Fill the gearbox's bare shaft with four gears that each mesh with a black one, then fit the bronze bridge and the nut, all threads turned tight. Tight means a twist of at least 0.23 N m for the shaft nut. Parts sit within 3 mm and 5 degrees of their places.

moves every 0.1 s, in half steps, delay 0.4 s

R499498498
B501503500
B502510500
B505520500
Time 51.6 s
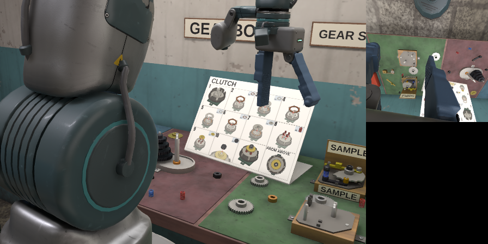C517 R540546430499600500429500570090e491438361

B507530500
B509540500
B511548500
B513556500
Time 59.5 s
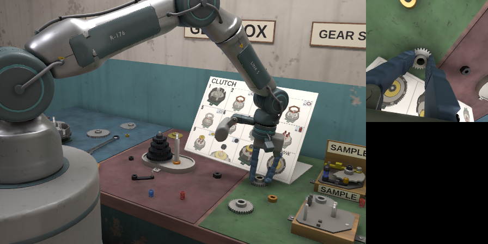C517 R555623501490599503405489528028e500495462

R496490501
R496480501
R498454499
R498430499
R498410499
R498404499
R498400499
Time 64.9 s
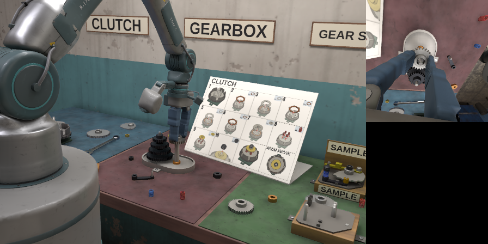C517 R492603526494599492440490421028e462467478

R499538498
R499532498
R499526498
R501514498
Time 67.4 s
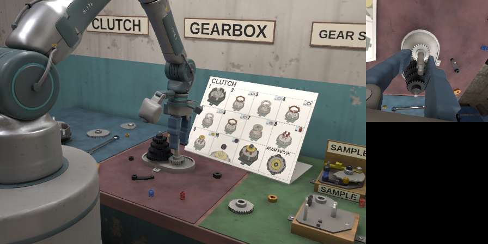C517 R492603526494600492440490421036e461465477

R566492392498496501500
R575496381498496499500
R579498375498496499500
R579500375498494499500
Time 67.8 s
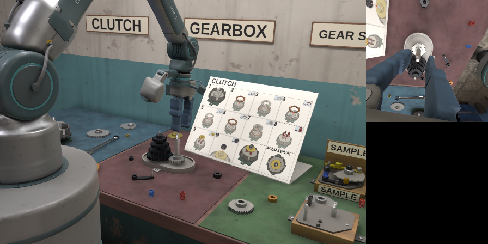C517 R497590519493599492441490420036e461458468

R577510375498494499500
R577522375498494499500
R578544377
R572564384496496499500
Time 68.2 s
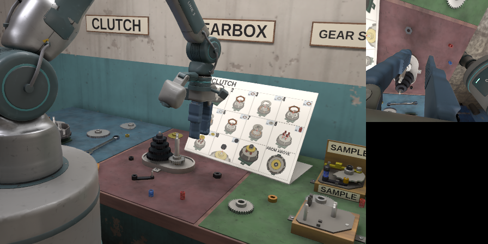C517 R512590495493599492443489418036e469455456

R559578407
R540580435497496497500
R520574466
R505560489
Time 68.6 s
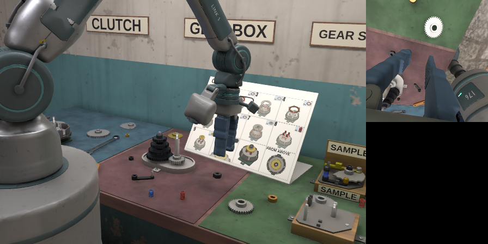C517 R528596470492599491446489416036e482460446

R500538500
R498518499
R498504499
hold
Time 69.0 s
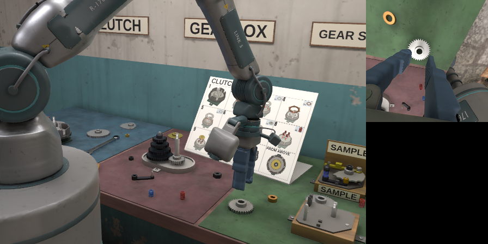C517 R536612459493599490448488415036e492469444

hold
hold
hold
R495498503
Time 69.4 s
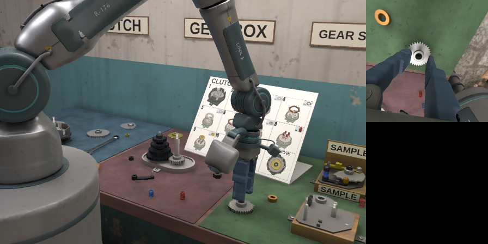C517 R536616458494599490448488416036e493471445

hold
hold
hold
hold
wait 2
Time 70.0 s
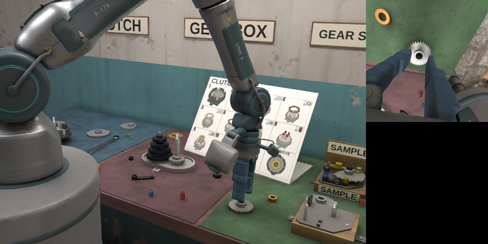C517 R536616459494599490448488416036e493471445

R499500502
R501504502
R501512502
R498520501
R496524501
R498522499
R498514499
R498506499
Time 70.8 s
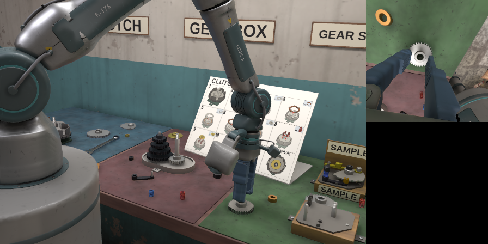C517 R536618459494599490448488416036e495473446

R498500501
hold
R498498499502500501464
hold
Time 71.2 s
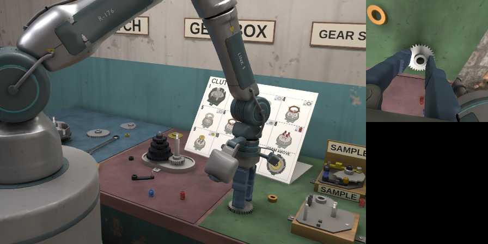C517 R536623459494599490448488416036e496476447

R498498499500500500500
hold
hold
hold
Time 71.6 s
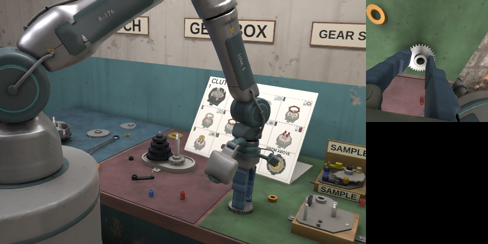C517 R536623459493599491448488415028e496476446

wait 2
R498490499
R496480499
R498452501
R494428505
R483408522
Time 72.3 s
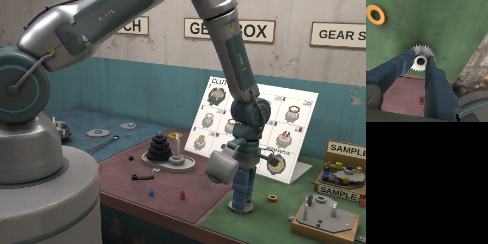C517 R536623459493599490448488416028e496476446

R466402544
R447400578500498500500
R432408603500496500500
R423430619
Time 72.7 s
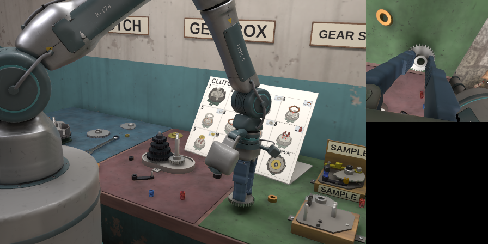C517 R536613460494599490448488415028e490467445

R420452622501496502500
R417476623501496502500
R417490623
R417498623502498501500
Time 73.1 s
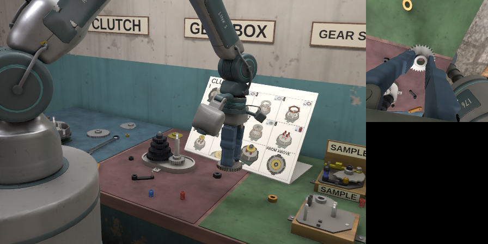C517 R525594477495599489449488415028e474456451

R420498622502496501500
R426498609
R436498594502498501500
R458500563
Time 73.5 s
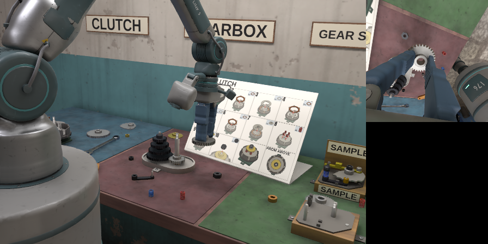C517 R508589502494599489451487414028e465457463

R480498534
R493498510
hold
R501498498502498501500
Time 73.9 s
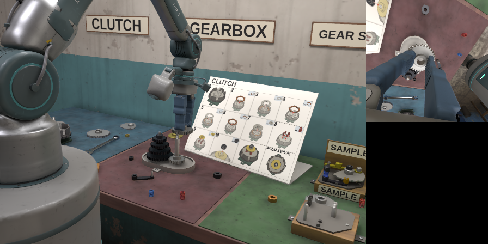C517 R494589523495599488453487413028e458460473

hold
hold
hold
hold
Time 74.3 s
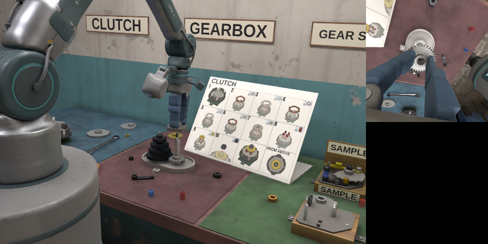C517 R493590526494599489453488413028e458460474

R499496496
R502496494
hold
hold
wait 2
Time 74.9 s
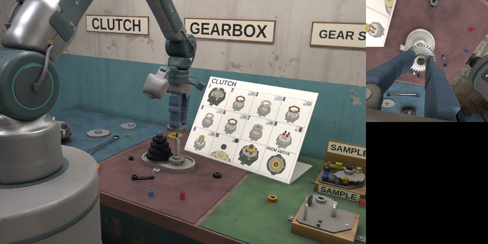C517 R493590526494599490454488412028e458460473

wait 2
R499498498
R499502498500502500500
R499510498
R499518498
R499528498
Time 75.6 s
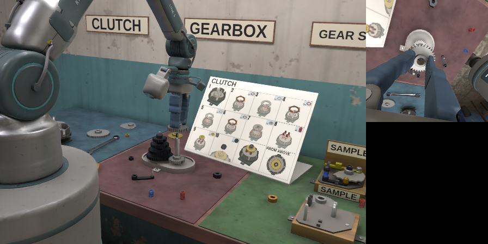C517 R493590525494599490454488412028e458460473

R499534498
R501536498
R501536498
R501538498
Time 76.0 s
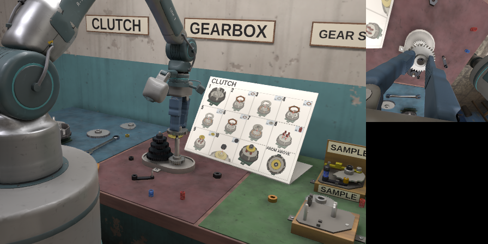C517 R493594525494599489453488413028e460462475

R499538498
R499538498
R499536498
R499530498
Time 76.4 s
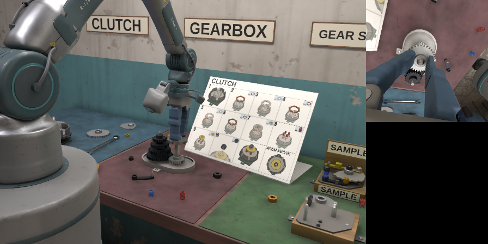C517 R493603525494599489453488413028e462467479

R501522498
R499512498
R499506498
hold
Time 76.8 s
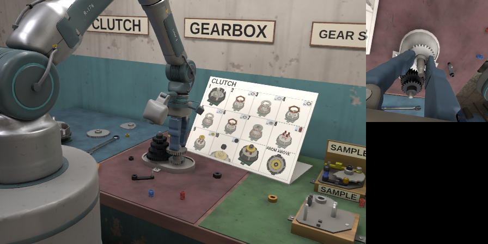C517 R493611525494599489453488413028e464472482

hold
R501500498500500500510
R501500498500500500508
hold
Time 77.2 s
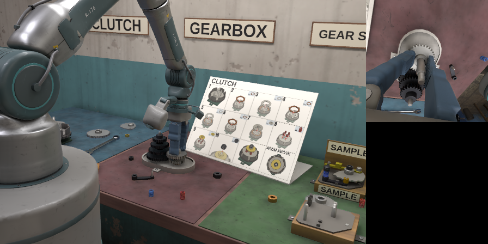C517 R493613525494599490453488413028e464473483

hold
hold
hold
hold
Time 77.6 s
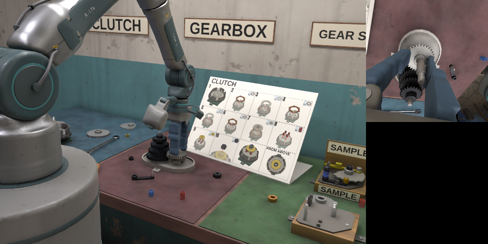C517 R493613525494599490453488413036e465473483

hold
R499492498
R499482498
R499458498
R499434496
R502416494
R507410492
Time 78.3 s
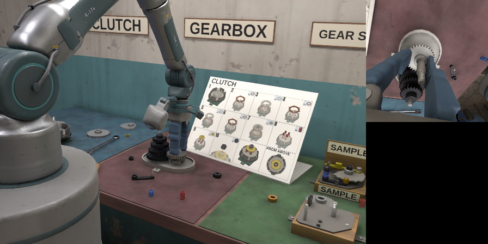C517 R493612525494599490453488413036e464472482

R522414475
R542424456
R569448431500502500500
R587472411
